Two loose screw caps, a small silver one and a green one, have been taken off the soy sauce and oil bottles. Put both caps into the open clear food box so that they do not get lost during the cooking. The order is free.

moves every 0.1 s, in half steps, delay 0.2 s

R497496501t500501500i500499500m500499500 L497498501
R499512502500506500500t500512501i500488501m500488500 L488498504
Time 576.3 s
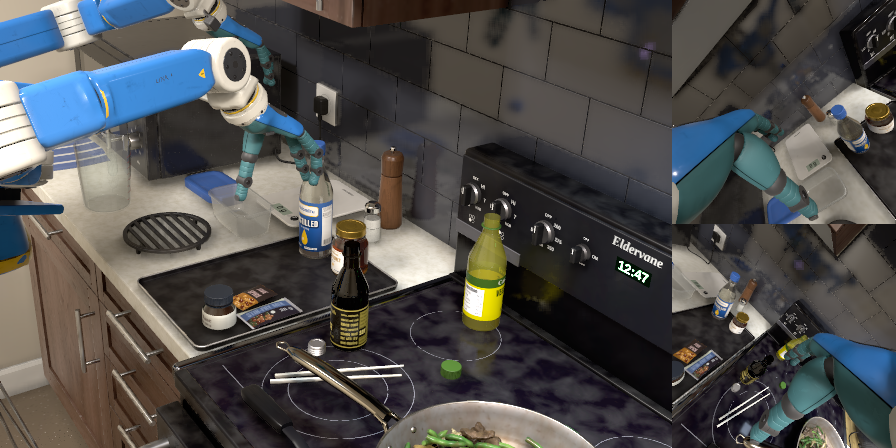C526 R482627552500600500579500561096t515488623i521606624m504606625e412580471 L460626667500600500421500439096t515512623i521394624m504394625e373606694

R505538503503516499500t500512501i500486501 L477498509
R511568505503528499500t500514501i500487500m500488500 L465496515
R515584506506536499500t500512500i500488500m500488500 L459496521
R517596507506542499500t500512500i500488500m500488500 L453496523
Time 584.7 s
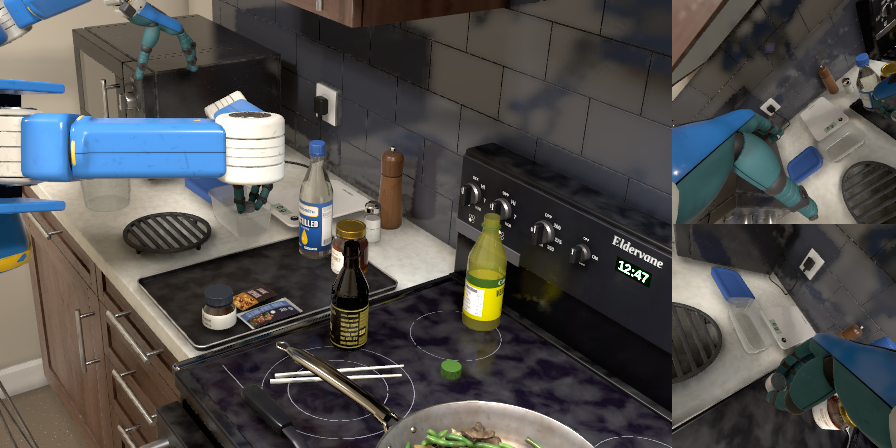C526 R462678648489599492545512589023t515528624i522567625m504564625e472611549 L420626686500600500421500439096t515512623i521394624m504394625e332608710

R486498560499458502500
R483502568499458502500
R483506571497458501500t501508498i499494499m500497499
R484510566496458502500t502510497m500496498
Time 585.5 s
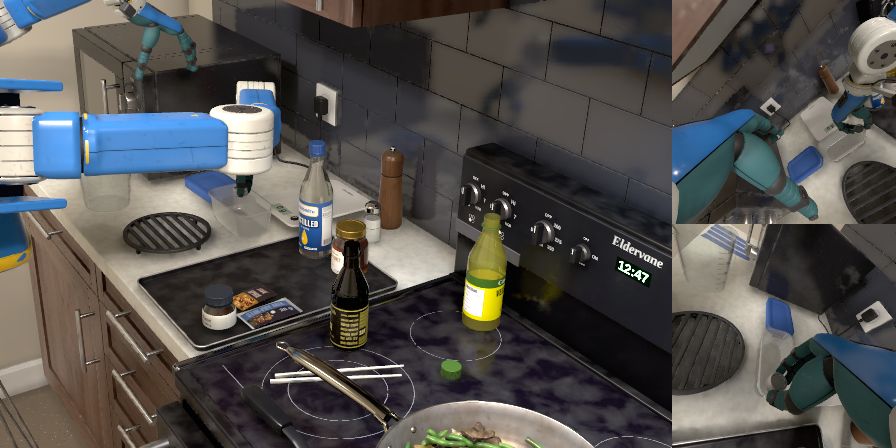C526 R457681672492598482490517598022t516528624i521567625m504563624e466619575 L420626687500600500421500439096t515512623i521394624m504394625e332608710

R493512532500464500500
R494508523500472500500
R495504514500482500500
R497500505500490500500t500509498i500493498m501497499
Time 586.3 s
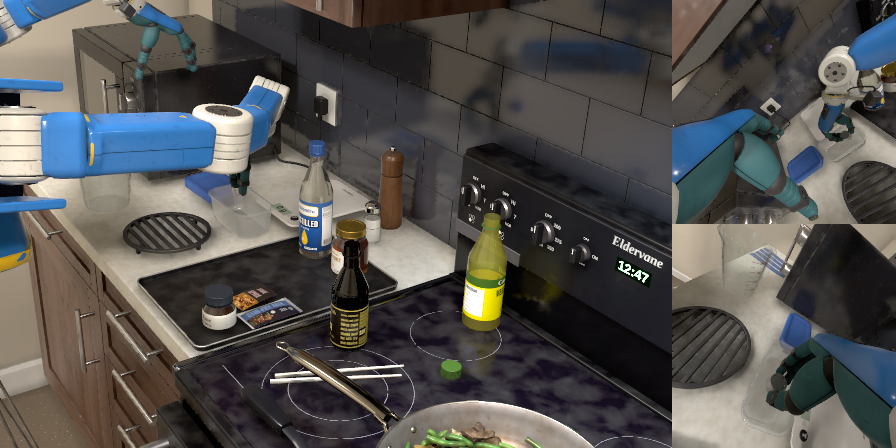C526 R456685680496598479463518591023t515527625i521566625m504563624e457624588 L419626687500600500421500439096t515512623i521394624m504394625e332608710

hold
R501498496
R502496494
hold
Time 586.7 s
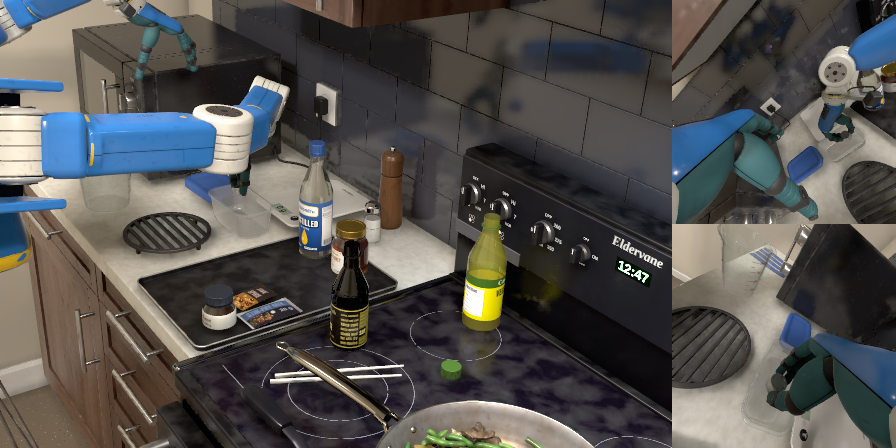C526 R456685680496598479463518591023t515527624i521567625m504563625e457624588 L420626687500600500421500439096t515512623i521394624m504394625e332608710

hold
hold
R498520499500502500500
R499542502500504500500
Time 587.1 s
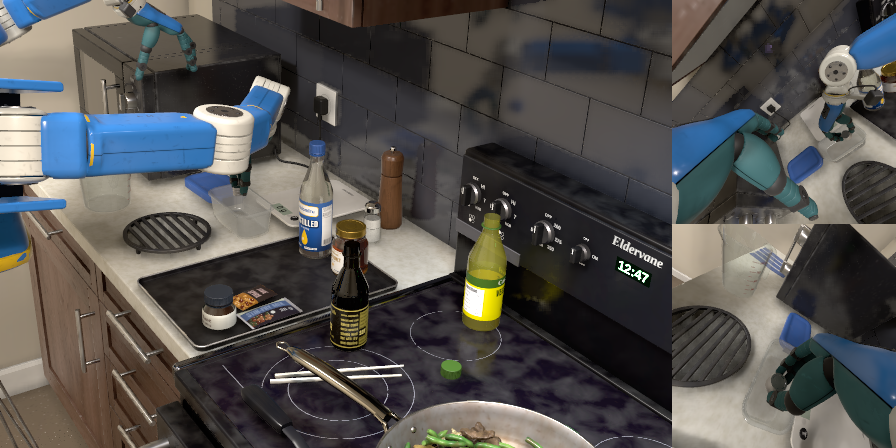C526 R456685680496598479463518591023t515527624i521567625m504563625e458624588 L420626687500600500421500439096t515512623i521394624m504394625e332608710

R498562499
R498564499e483530510
R499560497
R499548497
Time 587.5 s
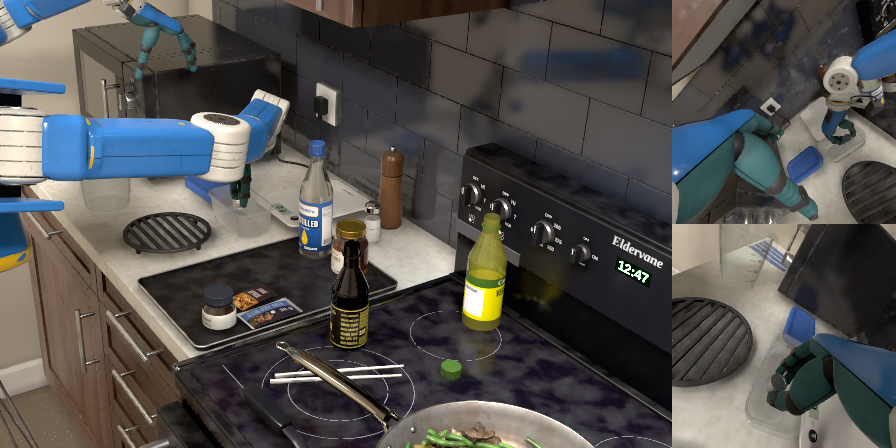C526 R456695680496598479464518592023t515527624i521567625m504563625e455629589 L420626687500600500421500439096t515512623i521394624m504394625e332608710

R501536496503502499500
R498524496t500506499i500496499
R498510496t500502500i500499500m500499500
Rt500499500i500501500m500501500
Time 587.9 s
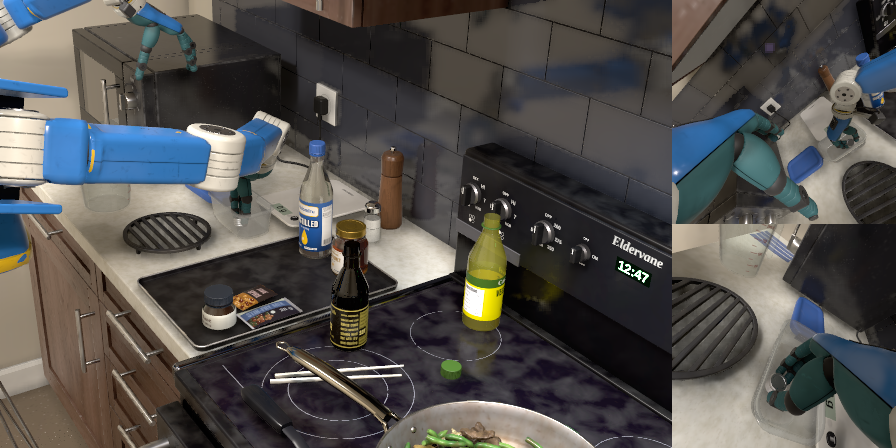C526 R456704680496598480465517592023t515527624i521567625m504563625e453633590 L420626687500600500421500439096t515512623i521394624m504394625e332609710

Rt500497500i500503500m500504500
Rt500496500i500505500m500505500
hold
Ri500501500m500505500
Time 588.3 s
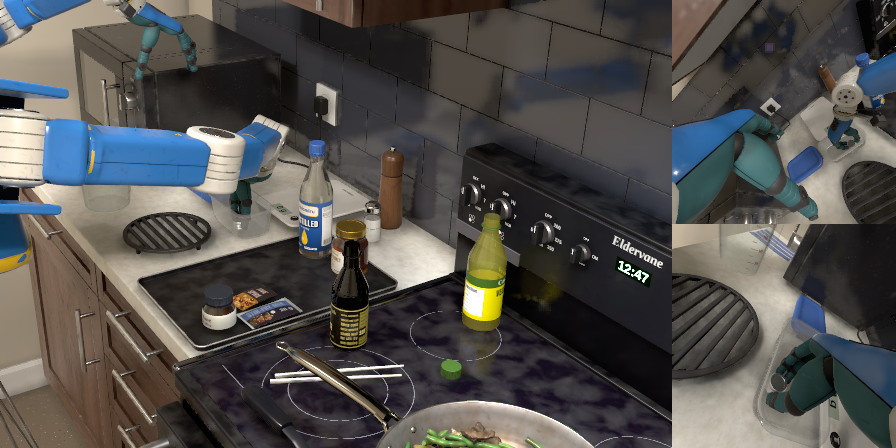C526 R456704680496598480465517592029t515524624i521570625m504567625e453634590 L420626687500600500421500439096t515512623i521394624m504394625e332609710

hold
hold
hold
R499474497
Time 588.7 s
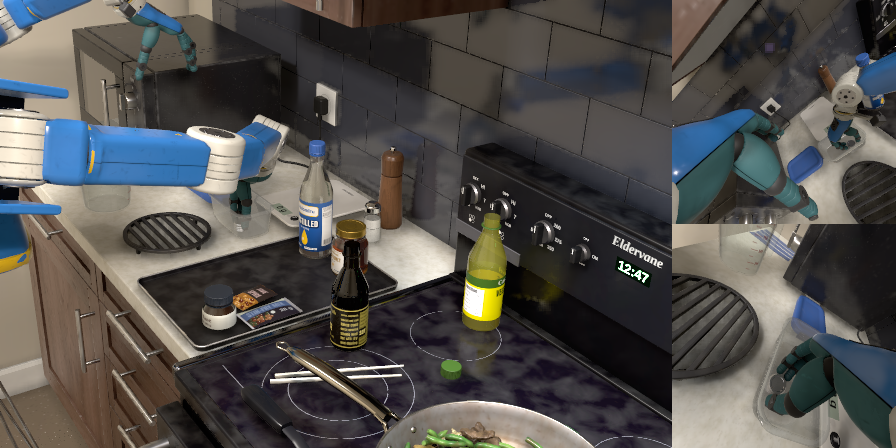C526 R456704680496598480465517592034t515522625i521571625m504571625e453634590 L420626687500600500421500439096t515512623i521394624m504394625e332609710

R499446497500498500500
R499414497
R498400492500500500500t500499500i500501500m500501500e523446491
R502392475501504498500
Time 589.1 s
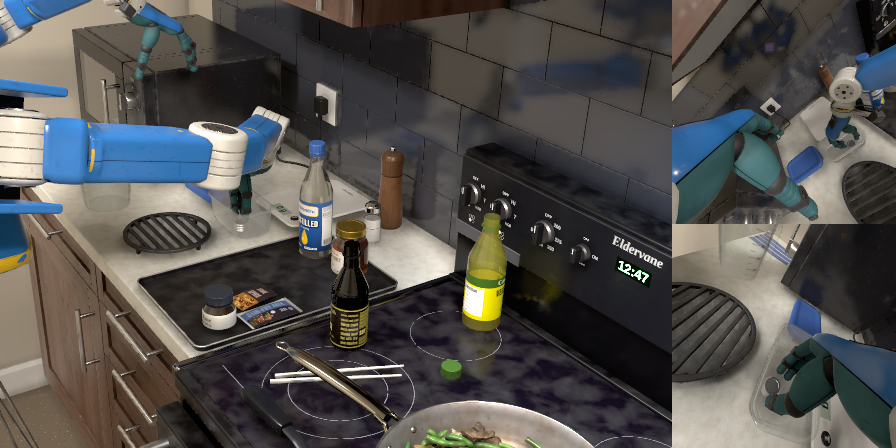C526 R456696681496598480464517592034t515522625i521571625m504572625e455629589 L420626687500600500421500439096t515512623i521394624m504394625e332609710

R505394450501508498500t500496500i500504500m500503500
R510410422503514495500m500503500
R511426399505520493500t500495500i500505500m500505500
R515440386505522493500e547448377
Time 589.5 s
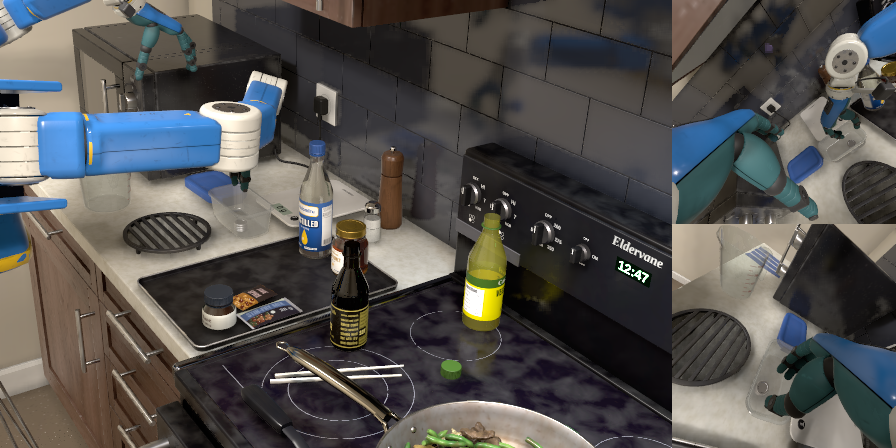C526 R457676673497598481469517594040t515520625i521574625m504574625e464618578 L419626687500600499421500439096t515512623i521394624m504394625e332609710

R518444381503522492500t501495500i500504500m500504500
R529452387503522492500i500503500m500503500
R541460390503522492500t500497500i500503500m500503500
R558474397503518495500t500498500
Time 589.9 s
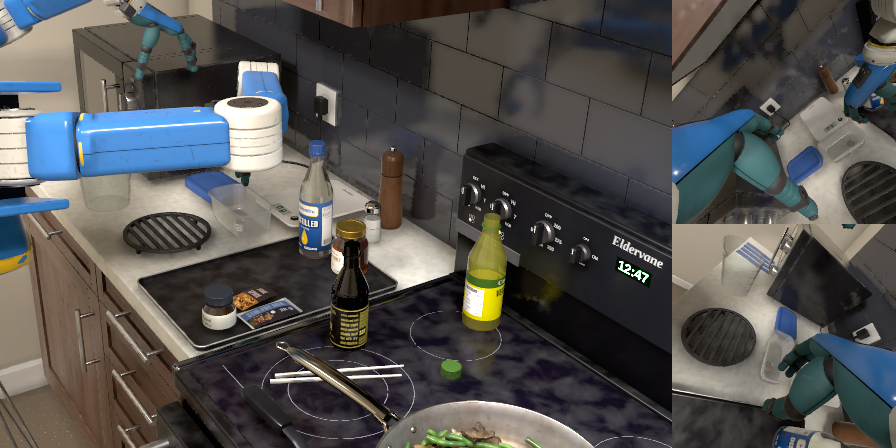C526 R461666651501599485485515598049t515515625i521579625m504579625e472608553 L420626686500600500421500439096t515512623i521394624m504394625e332609710

R572482401503516495500
R582492411501514496500e492486412
R592498418501514496500e489486427
R598506424501512496500
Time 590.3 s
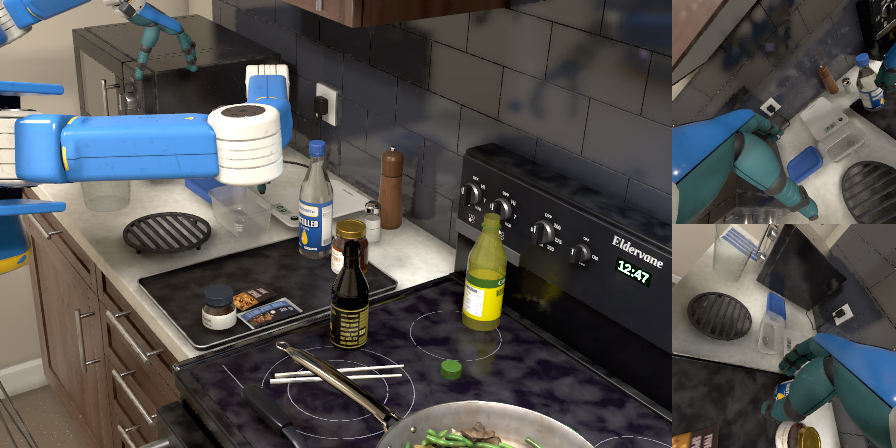C526 R475662632503599487497513599053t515513625i521580625m504581625e472605532 L420626687500600500421500439096t515512623i521394624m504394625e332609710

R602512429502510497500
R601512433502508497500
R601512433501508496500
R598512434501510496500
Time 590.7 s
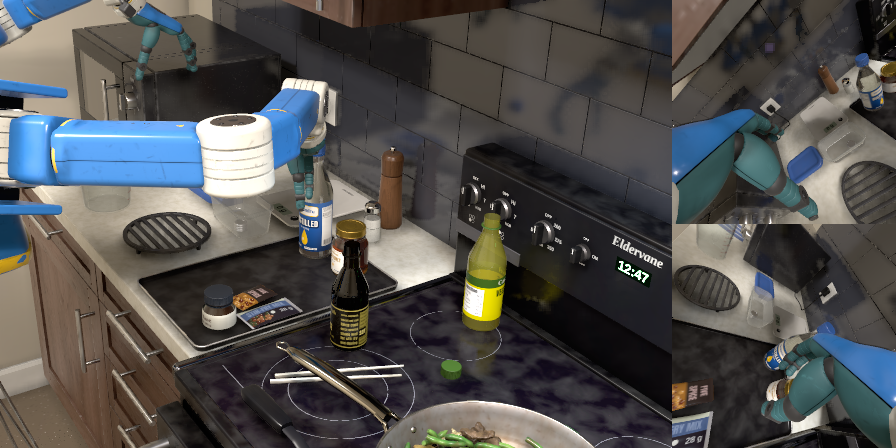C526 R495664618504599488505512599053t515513625i521580625m504581625e470605522 L420626686500600500421500439096t515512623i521394624m504394625e332609710

R599514432501510496500
R597516428503510495500e497512486
R594518426503512495500e494508484
R588522420502514494500
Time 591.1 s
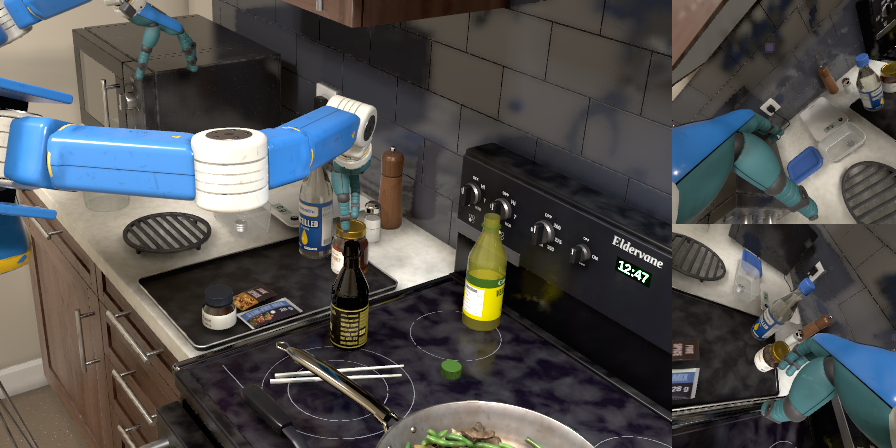C526 R514667605505599489511510599053t515513625i521580625m504581625e468607517 L420626686500600500421500439096t515512623i521394624m504394625e332609710

R583526414502514494500
R574530410503516492500
R567534405504518491500
R558536401504520491500
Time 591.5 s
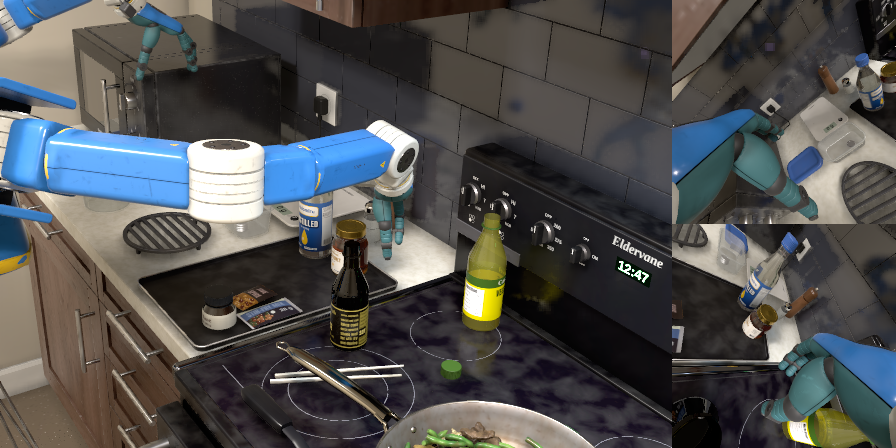C526 R532673589508599490521508597053t515513625i521580625m504581625e467610513 L420626686500600500421500439096t515512623i521394624m504394625e332609710

R550540398504520491500e486514467
R544548397504524491500e484512467
R539552401505526489500e484514470
R535560410503522492500
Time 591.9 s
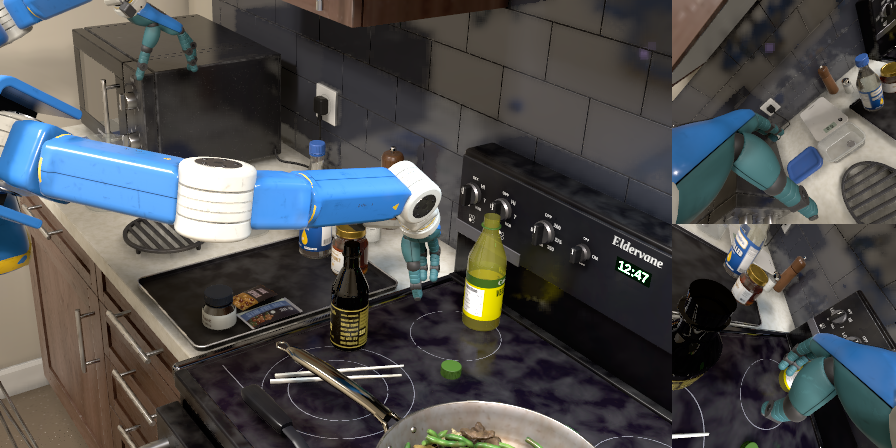C526 R543681570513599492535503594053t515513625i521580625m504581625e464613506 L420626686500600500421500439096t515512623i521394624m504394625e332609710

R532562425
R523562453501504498500
R514550476
R506528492
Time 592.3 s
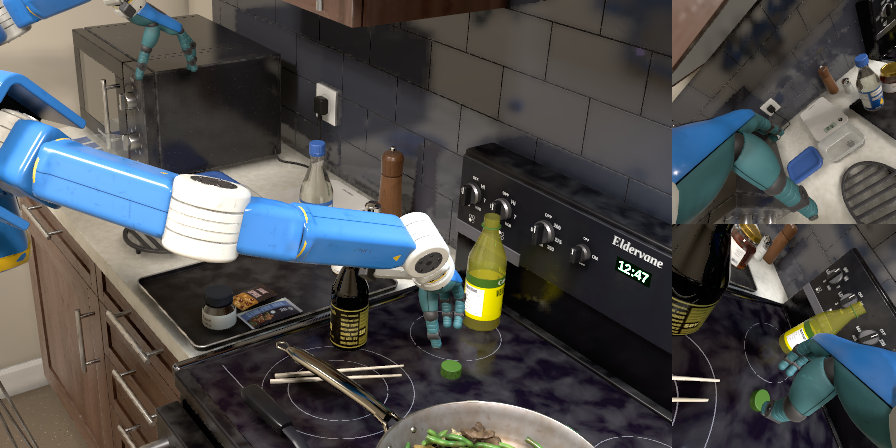C526 R549694555515599492544501590053t515513625i521580625m504581625e463620504 L420626686500600500421500439096t515512623i521394624m504394625e332608710

R499508497
hold
hold
hold
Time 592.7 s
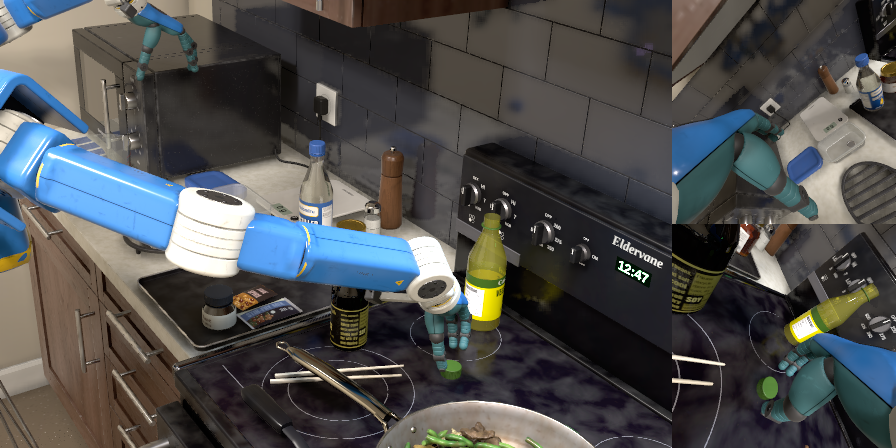C526 R551698553515599492544500590053t515513625i521580625m504581625e463623505 L420626686500600500421500439096t515512623i521394624m504394625e332608710

hold
hold
R497496505
R495494507
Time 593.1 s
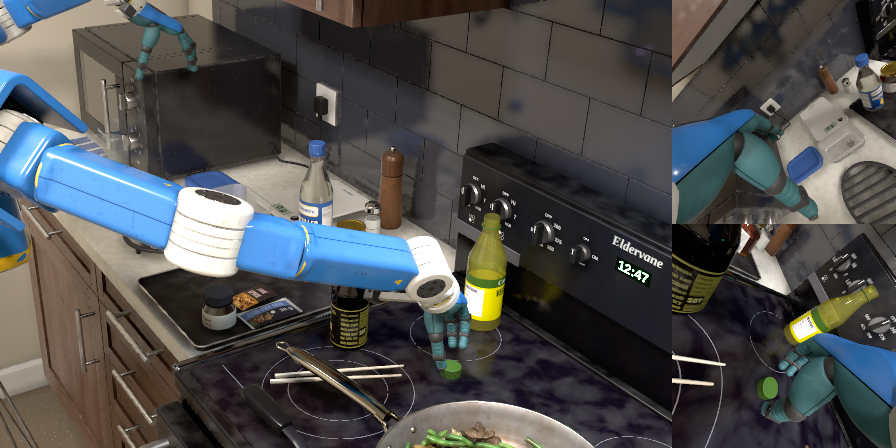C526 R551698553515599492544500590053t515513625i521580625m504581625e463623505 L420626686500600500421500439096t515512623i521394624m504394625e332608710

hold
hold
hold
R497508498t500502500i500499500m500499500
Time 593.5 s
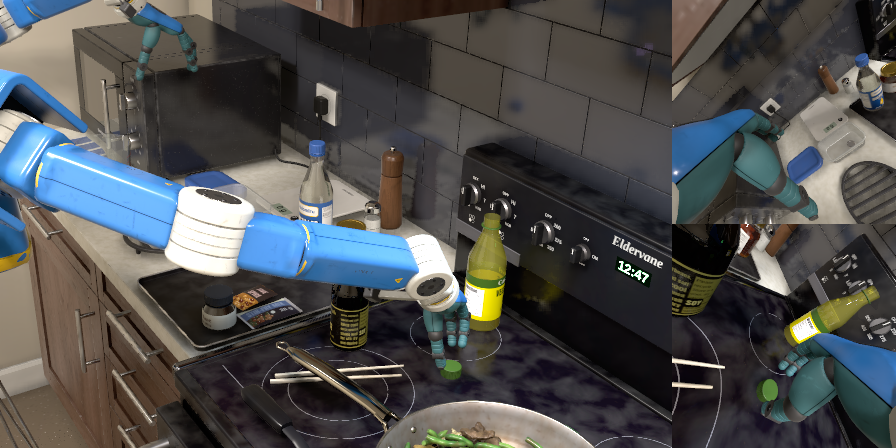C526 R550698554515599492544500590053t515513625i521580625m504581625e463622505 L420626686500600500421500439096t515512623i521394624m504394625e332608710

R497522498t500507500i500496500m500498500
R497528498t500502500i500499500m500499500
R498526499t500506500i500496500m500498500
R499520497i500495500m500495500
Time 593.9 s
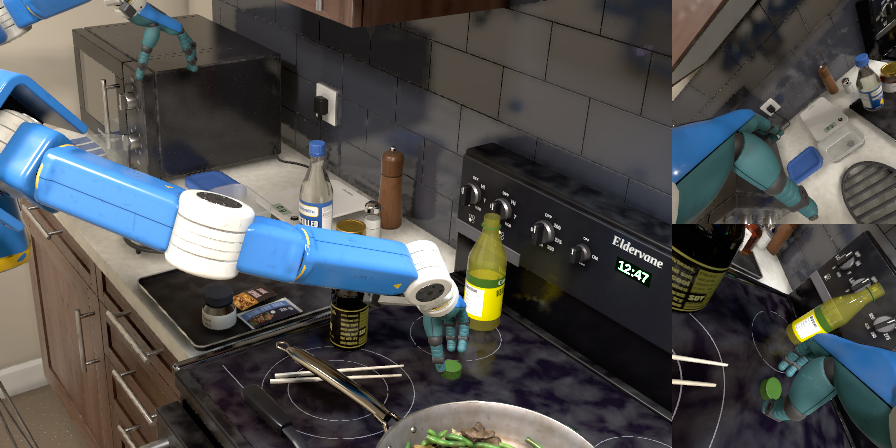C526 R550701554515599492544500590047t515517625i521578625m504580625e463625506 L420626686500600500421500439096t515512623i521394624m504394625e332608710

R498512499m500495500
R498502499t500504500i500495500m500495500
Rt500504500i500495500m500495500
R497498501t500504500i500495500m500495500
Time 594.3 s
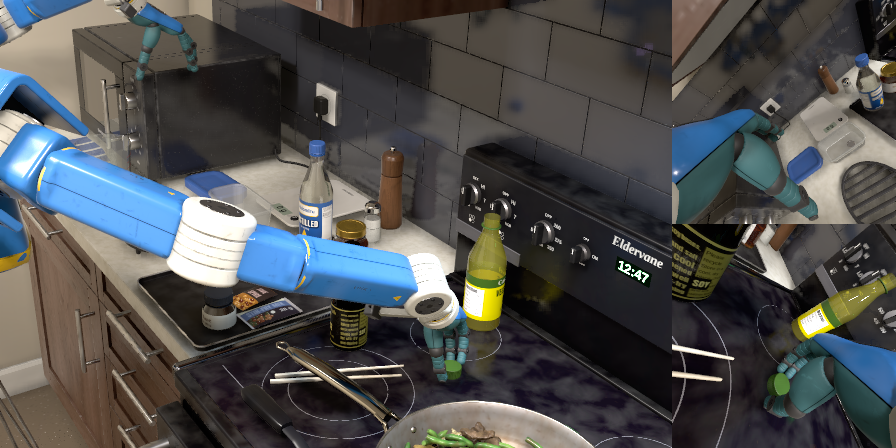C526 R551705554515599492544500590038t515521625i521573625m504574625e463627508 L420626686500600500421500439096t515512623i521394624m504394625e332608710

Rt500505500i500495500m500495500
Rt500505500i500495500m500495500
Rt500505500i500495500m500495500
Rt500502500i500499500m500499500
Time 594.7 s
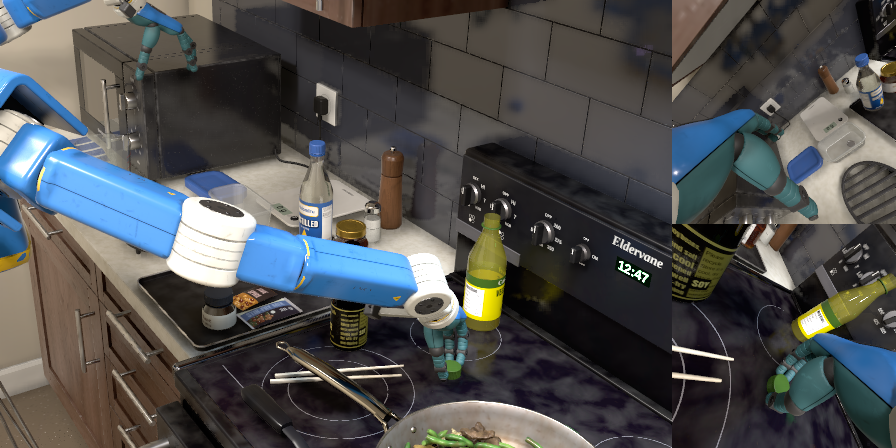C526 R551705554515599492544500590028t516525625i521568626m504569626e463628508 L420626686500600500421500439096t515512623i521394624m504394625e332608710

Rt500506498i500497499m500498499
Rt500511497i500494498m500497498
R494488501t501513496i499492498m500496498
R489470505m500495498
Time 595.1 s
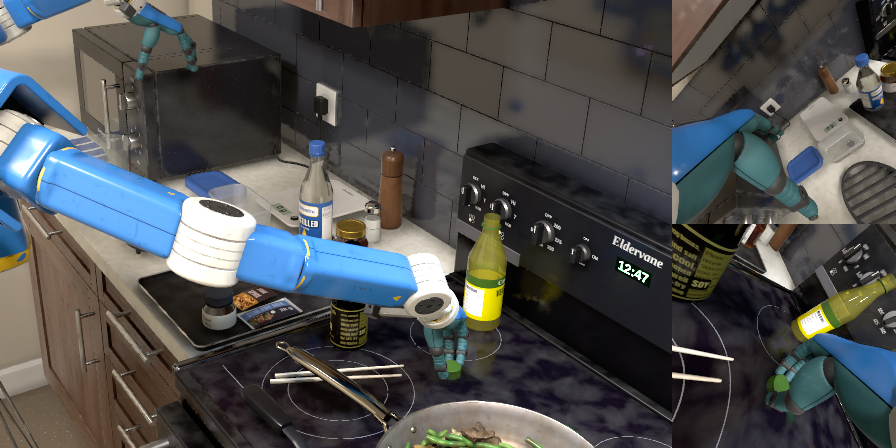C526 R551705554515599492544500590026t516527625i521567625m504568626e463628508 L420626686500600500421500439096t515512623i521394624m504394625e332608710

R483444518t501510498i499493499
R475424536t500508498i500494498m501496499e498442482
R464416556499494497500e500442486
R459420567499480497500t500509498e502452497
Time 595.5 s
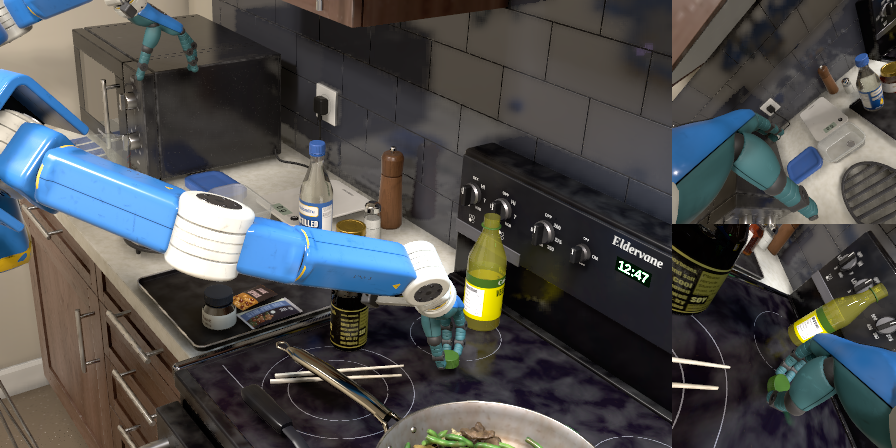C526 R549697557515598492544500590026t516527624i521566626m504568625e463621504 L420626686500600500421500439096t515512623i521394624m504394625e332608710

R455424576498468499500i500495499e504470505
R455426583500464500500e510480514
R451432590500464500500e511486522
R447430595500464500500
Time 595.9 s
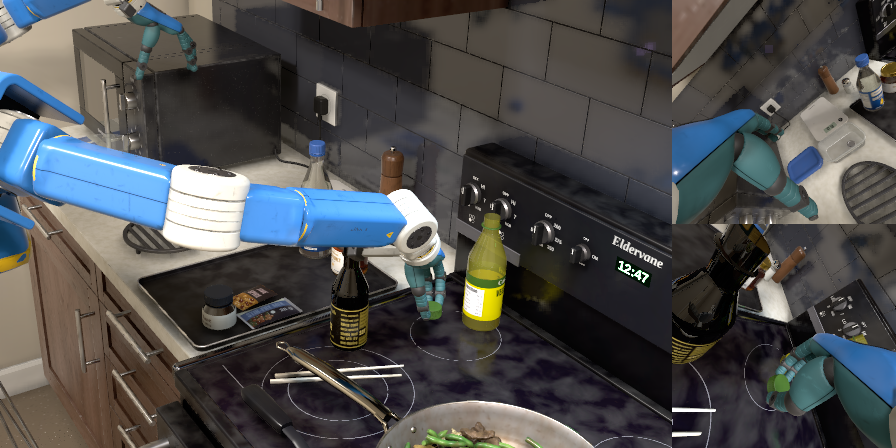C526 R541682571518598494528501596026t515526624i521566625m504568625e463613504 L420626686500600500421500439096t515512623i521394624m504394625e332609710

R440440595498466499500
R433444595498468499500
R425454592500470500500
R419460590500472500500e511490527
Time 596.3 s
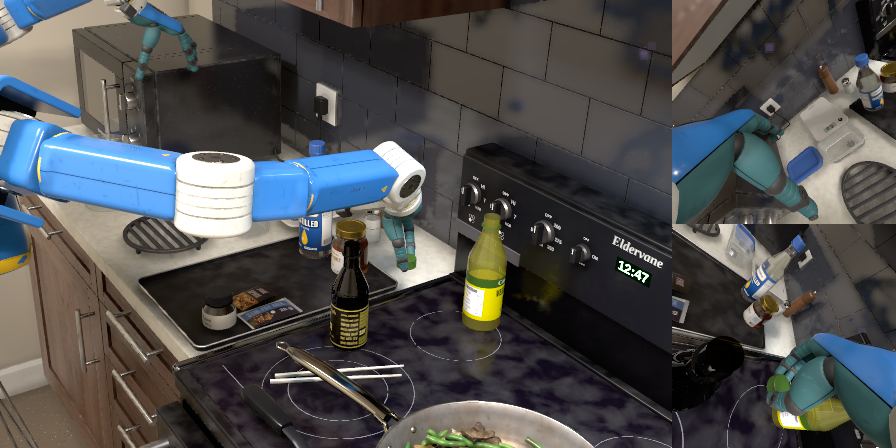C526 R530671589519598498505501600026t515526624i521566625m504568625e465610508 L420626686500600500421500439096t515512623i521394624m504394625e332609710

R413470586500476500500e511490527
R408476582500478500500e509488526
R400484579500478500500
R399490574500480500500
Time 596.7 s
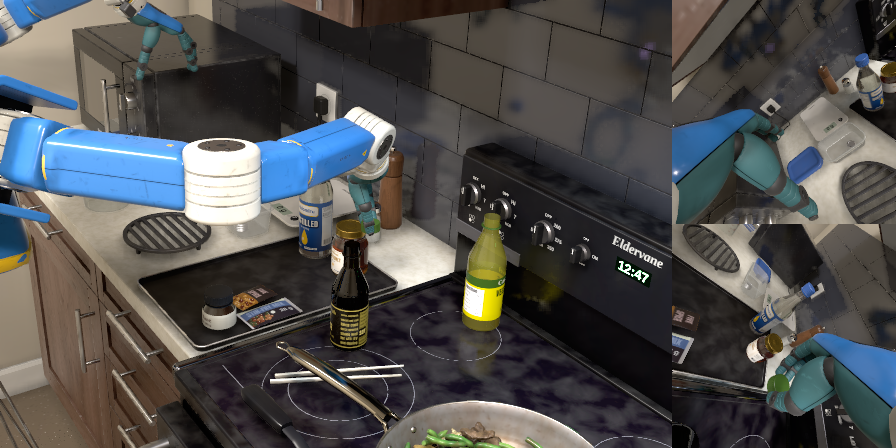C526 R514665607520598501488502599026t515526624i521566625m504568625e467608513 L420626686500600500421500439096t515512623i521394624m504394625e332609710

R397494573500480500500
R397500570500480500500
R397500573500480500500
R398504575500480500500e515504556
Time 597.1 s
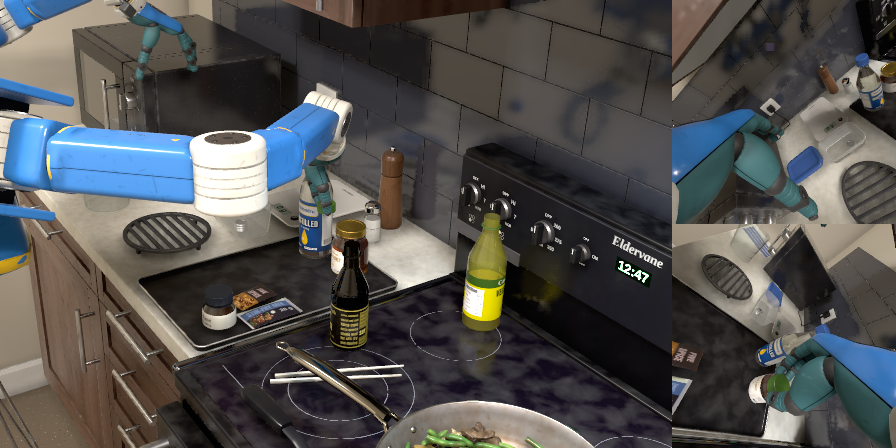C526 R494664621520598503474502597026t515526624i521566625m504568625e469608519 L420626686500600500421500439096t515512623i521394624m504394625e332609710

R403508582500478500500
R411512587501478498500t502509498
R420518593500476500500
R430524600500474500500
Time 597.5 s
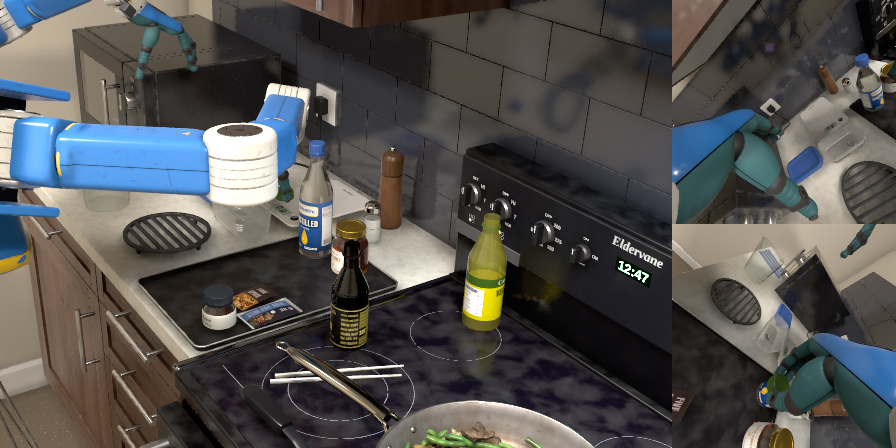C526 R476666637520598506461502592026t515526624i521566625m504568625e472610531 L420626686500600500421500439096t515512623i521394624m504394625e332609710

R439530604498472499500e499530615
R450536606499470497500e489534619
R458538607501470498500t500511498i499494499m500496499e480536622
R467542608501470498500
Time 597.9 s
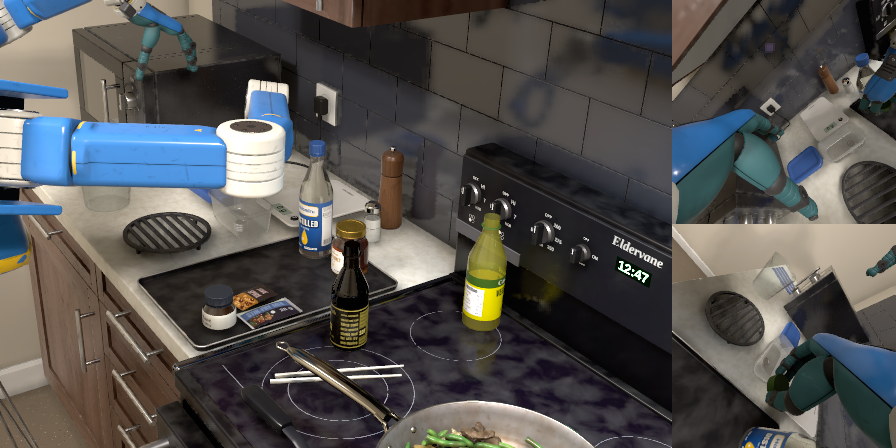C526 R464672657519598508445504583026t516526624i521566625m504568625e472616553 L420626687500600500421500439096t515512623i521394624m504394625e332609710

R473542607501472498500t500513497i499492498
R478542604499472497500m500495498
R481536591501476498500
R485528572501480498500t501512497
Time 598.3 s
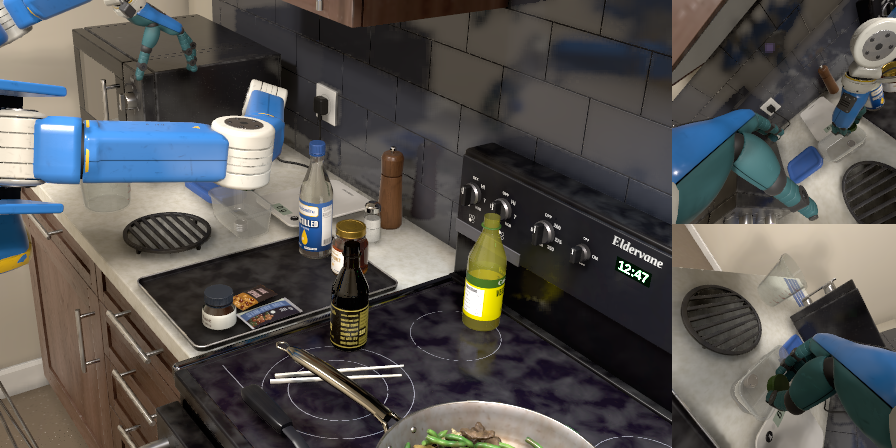C526 R458681679517598511429504571025t516527624i521566625m504568625e464624577 L420626687500600500421500439096t515512623i521394624m504394625e332608710

R488518545501488498500
R494506520
hold
Rt500509498i500495499m500497499
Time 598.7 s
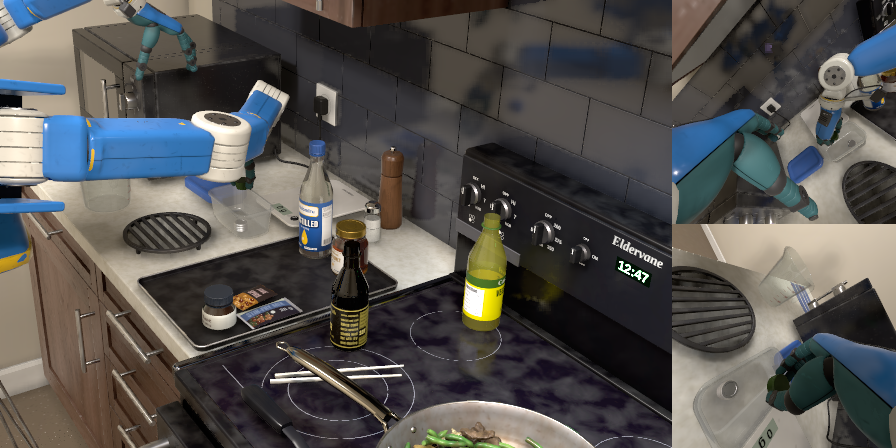C526 R456686690517598513423505563025t516527625i521566625m504568625e455627590 L419626687500600500421500439096t515512623i521394624m504394625e332608710

hold
hold
hold
R501498496
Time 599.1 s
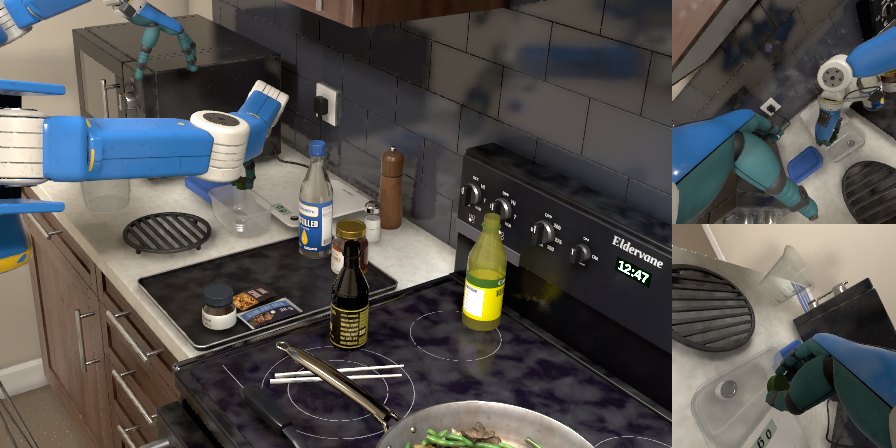C526 R456686690517598513423505564026t516527625i521567626m504568625e455627590 L420626687500600500421500439096t515512623i521394624m504394625e332608710

R500498493
hold
hold
hold
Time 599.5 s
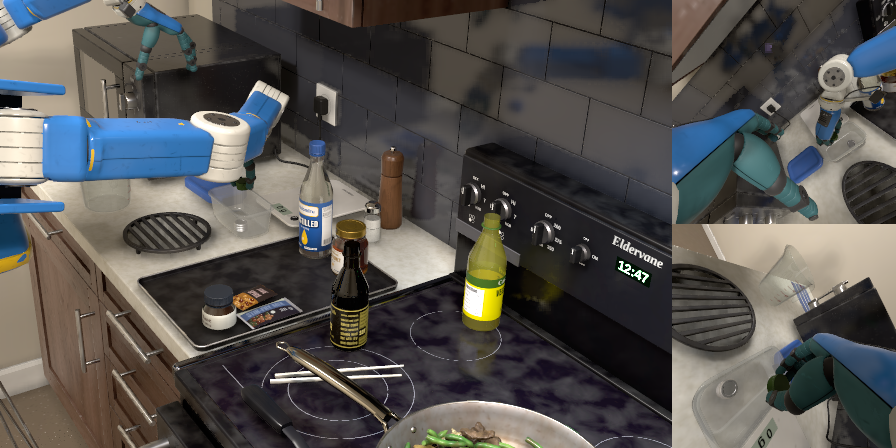C526 R456686689517598513423505564026t516527625i521567626m504568625e456628590 L420626687500600500421500439096t515512623i521394624m504394625e332609710

hold
R499518497499498502500
R501540498499496502500
R499558497
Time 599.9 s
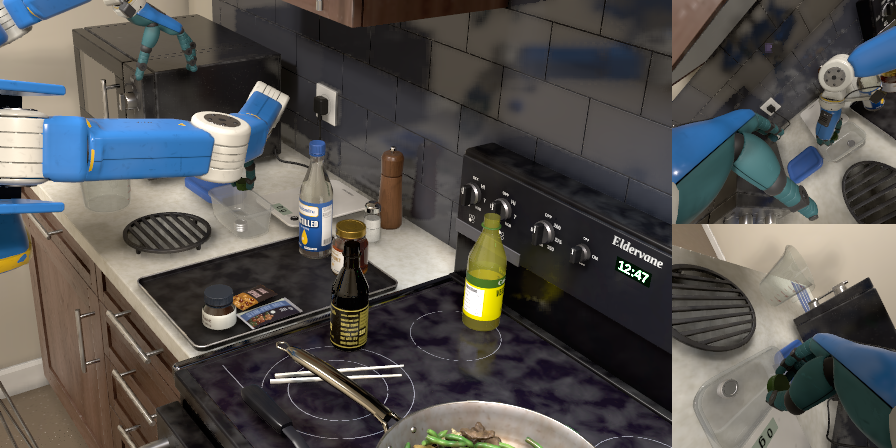C526 R456687689517598513423505563026t516527625i521567626m504568625e455628590 L420626687500600500421500439096t515512623i521394624m504394625e332608710

R499560497502498501500
R499554497
R501548496
R501532496
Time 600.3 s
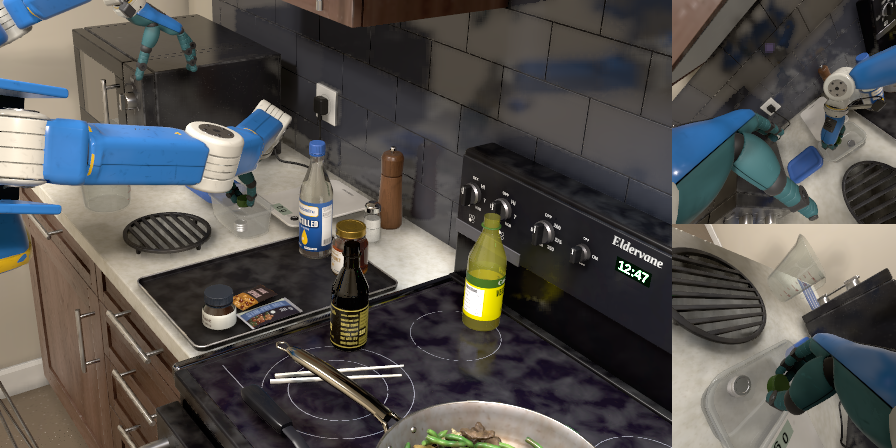C526 R456699689515598513421504562026t516527625i521567626m504568625e451635592 L420626687500600500421500439096t515512623i521394624m504394625e332609710

R498522496
R498508496
hold
hold
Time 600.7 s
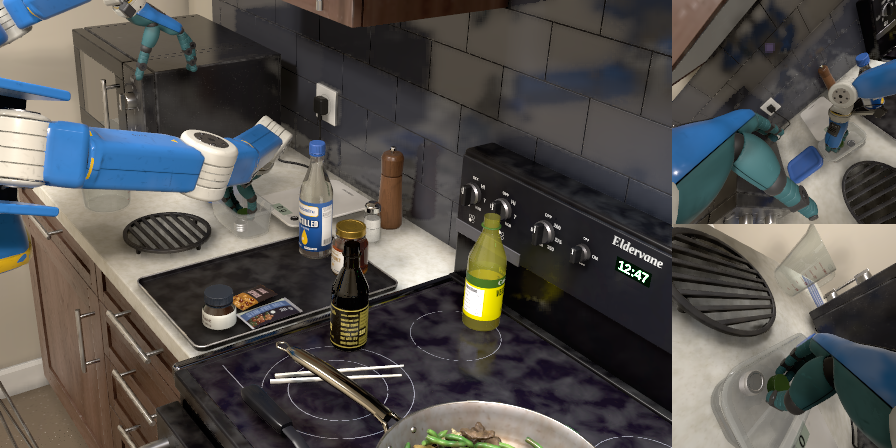C526 R456704689515598514422504562026t516527625i521567626m504568625e449638593 L420626687500600500421500439096t515512623i521394624m504394625e332608710

Rt499508498i500494498
hold
hold
Rt500507498i500496499m500497499
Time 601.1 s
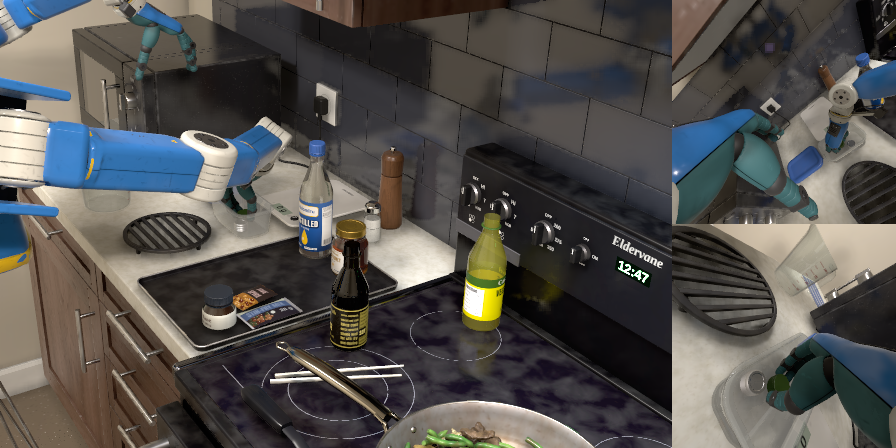C526 R456704689515598514422504562026t515526624i521566625m504568625e449638593 L420626687500600500421500439096t515512623i521394624m504394625e332608710

Rt500502500i500499500m500499500
Rt501499500i500501500m500501500
Rt501497500i500504500m500503500
Rt501496500i500505500m500505500
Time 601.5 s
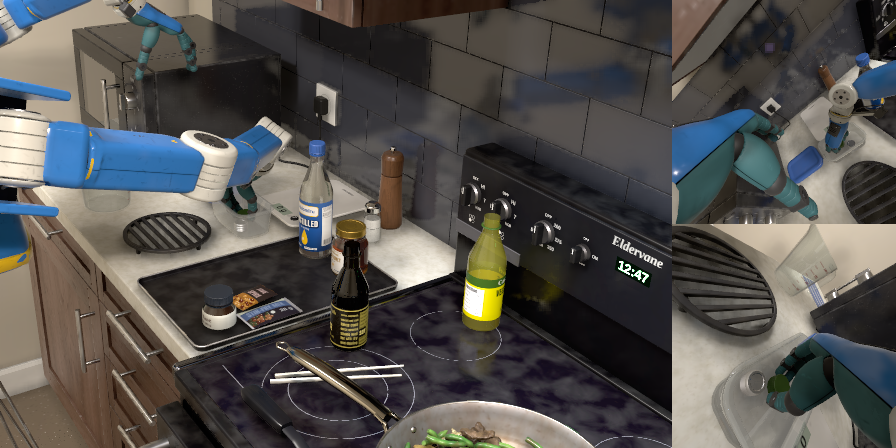C526 R456704689515598514422504562028t515525625i522567625m504569625e449638593 L420626687500600500421500439096t515512623i521394624m504394625e332609710

R499498497t500496500
Ri500503500m500502500
hold
R498492496e501490506
